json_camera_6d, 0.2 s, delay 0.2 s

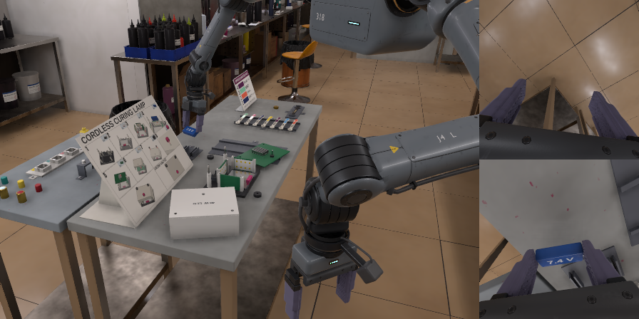R -201 -138 1710, -11 94 33, 78 29 -56, 67. L 136 246 696, 0 90 44, -91 18 -37, 94. Base. Camera 693, 0 -90 -44
{"right": {"position": [-0.201, -0.138, 1.710], "rotation": [0.619, -0.195, 0.761, 0.777, 0.290, -0.559], "gripper": 0.067}, "left": {"position": [0.136, 0.246, 0.696], "rotation": [0.414, 0.403, -0.816, -0.910, 0.181, -0.372], "gripper": 0.094}, "base": [0.000, 0.000, 0.000]}

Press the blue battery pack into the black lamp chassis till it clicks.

{"right": {"position": [-0.209, -0.137, 1.697], "rotation": [0.247, -0.777, 0.579, 0.963, 0.129, -0.237], "gripper": 0.057}, "left": {"position": [0.136, 0.246, 0.695], "rotation": [0.414, 0.403, -0.816, -0.910, 0.181, -0.373], "gripper": 0.094}, "base": [0.000, 0.000, 0.000]}
